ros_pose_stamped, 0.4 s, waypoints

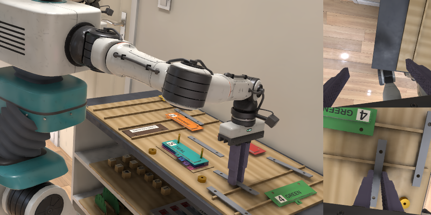R 270 -561 827, -2 -7 -100, -96 28 0, 18. L 410 180 953, 0 0 -100, 0 -100 0, 128. Base. Camera -705 -971 1399, 76 54 -35, 61 -79 11
right_pose: {position: {x: 0.2699, y: -0.5611, z: 0.8270}, orientation: {x: 0.600, y: -0.799, z: 0.024, w: 0.028}}
right_gripper: {position: 0.0175}
left_pose: {position: {x: 0.4101, y: 0.1798, z: 0.9530}, orientation: {x: 1.000, y: 0.001, z: 0.000, w: 0.000}}
left_gripper: {position: 0.1280}
base: {forward: 0.0000, left: 0.0000, turn_left: 0.000}

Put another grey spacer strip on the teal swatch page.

right_pose: {position: {x: 0.2716, y: -0.5535, z: 0.8616}, orientation: {x: 0.600, y: -0.799, z: 0.022, w: 0.028}}
right_gripper: {position: 0.0095}
